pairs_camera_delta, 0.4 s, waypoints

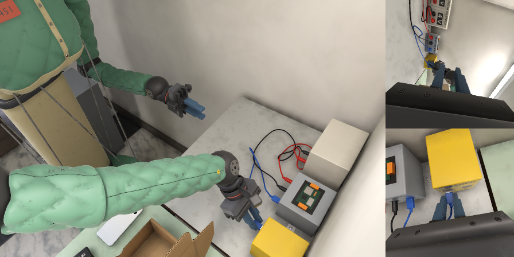R 176 263 765, 49 79 37, -63 62 -47, 16. L 26 -53 897, 75 45 -48, -9 -66 -75, 24. Base. Camera 810, -9 -66 -75

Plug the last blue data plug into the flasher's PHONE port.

R: position x=+10 y=+7 z=-8 rotation rx=-0.3 ry=+0.4 rz=-0.2 grip=-16 | L: position x=+0 y=+0 z=+0 rotation rx=+0.0 ry=+0.0 rz=+0.0 | base forward=+0 left=+0 turn_left=+0.0
